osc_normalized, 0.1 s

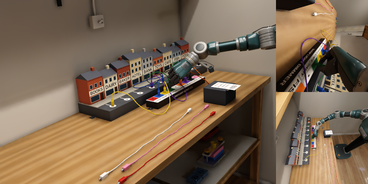R 705 -97 63, 67 14 -73, -21 98 -1, 1, tips 9 35 124, 16 56 126, 7 45 63, -10 43 56, -22 42 51. Base. Camera -161 1148 550, 62 -71 -32, -77 -64 -8

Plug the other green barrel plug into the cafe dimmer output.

[0.000, 0.000, 0.000, 0.072, 0.014, -0.005, 1.00, 0.001, -0.008, 0.002, -0.005, 0.012, 0.007, 0.000, 0.000, 0.000, 0.000, 0.000, 0.000, 0.000, 0.000, 0.000, 0.000, 0.000, 0.000]
